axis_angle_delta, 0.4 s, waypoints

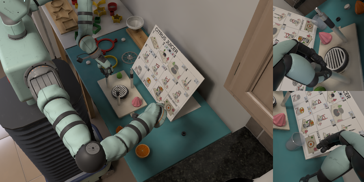R 391 -396 993, 0 1 -100, 76 65 0, 65, tips 12 0 104, 17 78 106, 4 78 105. L 319 -18 933, 0 0 -100, -60 80 0, 7, tips 14 -28 103, 19 -48 105, 3 -48 105. Base. Camera 33 -878 1999, 28 52 -81, 88 -48 -1

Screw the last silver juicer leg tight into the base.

right position: 0.0 -0.1 -0.1; gripper: 6.5; thumb: 0.0 0.0 0.0; middle: 0.0 0.1 0.1
left position: 0.0 0.0 0.0; rotation: 0.00 0.00 -1.00 51.3; gripper: 0.0; thumb: -0.1 -1.2 -0.4; index: -0.1 0.7 -0.3; middle: 0.1 0.5 -0.2
base: 0.0 0.0 0.0
